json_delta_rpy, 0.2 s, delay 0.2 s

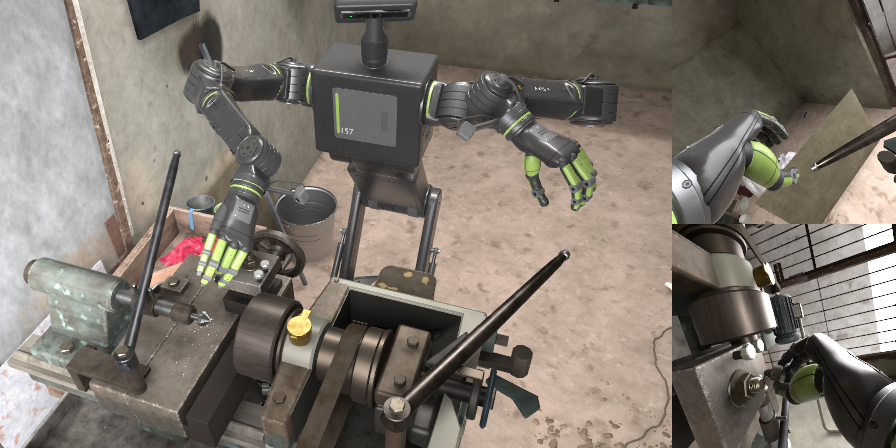R 701 -72 1179, 48 -38 -79, 83 49 26, 6, tips 15 34 124, 21 69 126, 5 41 112, -12 92 122, -27 92 108. L 442 468 1274, 18 38 -91, -40 -81 -42, 47, tips 15 -16 124, 21 -77 125, 3 -78 125, -12 -79 122, -27 -80 109. Camera 1326 412 1940, -70 -29 -66, -35 94 -4

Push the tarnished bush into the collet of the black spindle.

{"right": {"position": {"x": 7.6, "y": 3.0, "z": -6.1}, "rotation": {"roll": 7.2, "pitch": 3.2, "yaw": -2.4}, "grip": 0.00}}
